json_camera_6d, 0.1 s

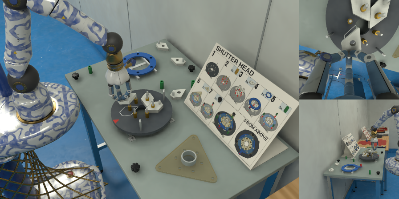R -116 -12 1263, 5 73 69, 33 64 -70, 5, tips 0 -11 146, 9 5 147, -8 5 146. Base. Camera 994, -4 -72 -69
{"arm": {"position": [-0.116, -0.012, 1.263], "rotation": [0.941, -0.265, 0.211, 0.335, 0.635, -0.696], "gripper": 0.005, "thumb": [0.000, -0.011, 0.146], "index": [0.009, 0.005, 0.147], "middle": [-0.008, 0.005, 0.146]}, "base": [0.000, 0.000, 0.000]}

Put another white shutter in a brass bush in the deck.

{"arm": {"position": [-0.115, -0.009, 1.266], "rotation": [0.943, -0.272, 0.193, 0.327, 0.643, -0.692], "gripper": 0.000, "thumb": [0.000, -0.002, 0.141], "index": [-0.005, -0.003, 0.138], "middle": [0.005, -0.002, 0.139]}, "base": [0.000, 0.000, 0.000]}
